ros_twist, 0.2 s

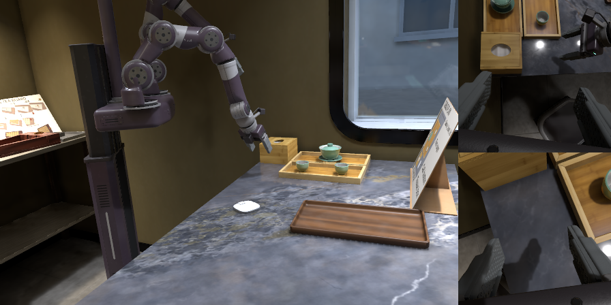R 493 -36 115, 37 43 -82, 76 -65 0, 73. L 419 184 418, 42 -39 -82, -67 -74 0, 94. Base. Camera 298 -1501 503, 4 96 -26, 100 -6 -8

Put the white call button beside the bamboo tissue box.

right_twist: {linear: {x: -0.074, y: -0.231, z: -0.013}, angular: {x: -0.01, y: -0.04, z: -0.26}}
right_gripper: {position: 0.078}
left_twist: {linear: {x: 0.000, y: 0.000, z: 0.000}, angular: {x: 0.00, y: 0.00, z: 0.00}}
left_gripper: {position: 0.094}
cmd_vel: {linear: {x: 0.000, y: 0.000}, angular: {z: 0.00}}
